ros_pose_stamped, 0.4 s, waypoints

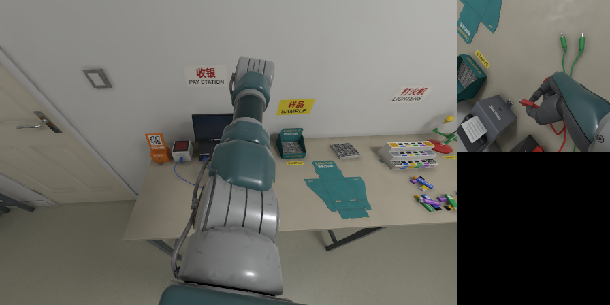R -3 -564 909, -10 -90 -42, -51 41 -76, 0, tips 16 37 124, 16 56 126, 7 45 62, -10 43 56, -22 42 51. Base. Head -83 48. Camera 59 -85 1544, 8 -67 -74, -99 -12 0
pose: {position: {x: -0.0025, y: -0.5635, z: 0.9092}, orientation: {x: 0.196, y: -0.819, z: 0.507, w: 0.184}}
gripper: {position: 0.0000}
thumb: {thumb_x: 0.0158, thumb_y: 0.0366, thumb_z: 0.1237}
index: {index_x: 0.0160, index_y: 0.0564, index_z: 0.1257}
middle: {middle_x: 0.0066, middle_y: 0.0452, middle_z: 0.0624}
ring: {ring_x: -0.0101, ring_y: 0.0428, ring_z: 0.0559}
little: {little_x: -0.0218, little_y: 0.0421, little_z: 0.0513}
base: {forward: 0.0000, left: 0.0000, turn_left: 0.000}
head: {pan: -1.452, tilt: 0.829}

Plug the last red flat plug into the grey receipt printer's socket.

pose: {position: {x: -0.0176, y: -0.5658, z: 0.9136}, orientation: {x: 0.222, y: -0.723, z: 0.651, w: 0.067}}
thumb: {thumb_x: 0.0179, thumb_y: 0.0536, thumb_z: 0.1177}
index: {index_x: 0.0186, index_y: 0.0381, index_z: 0.1177}
middle: {middle_x: 0.0065, middle_y: 0.0450, middle_z: 0.0632}
ring: {ring_x: -0.0106, ring_y: 0.0424, ring_z: 0.0564}
little: {little_x: -0.0214, little_y: 0.0420, little_z: 0.0513}
base: {forward: 0.0003, left: 0.0000, turn_left: 0.000}
